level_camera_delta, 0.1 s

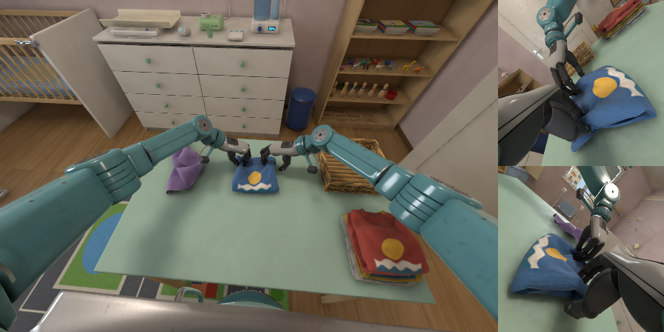R 89 560 441, -18 98 7, -90 -19 38, 49, tips 15 15 124, 21 79 125, 4 79 125. L -28 569 455, 11 99 3, -97 12 -19, 1, tips 14 -36 125, 18 -53 126, 5 -52 126. Base. Camera 1380, 0 79 61, 100 0 0

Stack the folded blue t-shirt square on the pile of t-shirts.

R494501499501500501499t500500500i500501500m501500500 L500500500500500500499t504476490i501516493m500509495 B500500500
